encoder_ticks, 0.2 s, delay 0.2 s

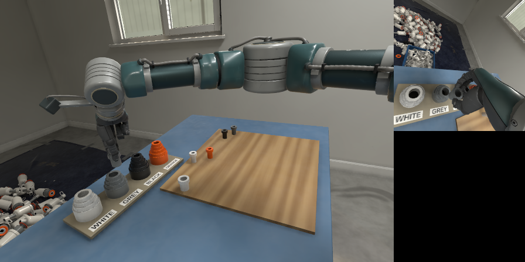R joints 90 38 -89 62 54 -82 77, 721 -321 141, -1 0 -100, 63 -78 -1, 24, tips 15 28 124, 24 67 125, 6 66 125, -10 42 56, -22 42 51. Torso joints 635. Base. Camera 376 124 406, 23 -89 -40, -97 -22 -9
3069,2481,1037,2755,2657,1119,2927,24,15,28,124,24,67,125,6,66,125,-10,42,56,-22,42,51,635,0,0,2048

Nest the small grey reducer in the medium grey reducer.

3043,2414,1041,2636,2638,1141,2941,9,15,40,121,23,60,123,6,61,123,-11,43,56,-21,41,52,638,0,0,2048
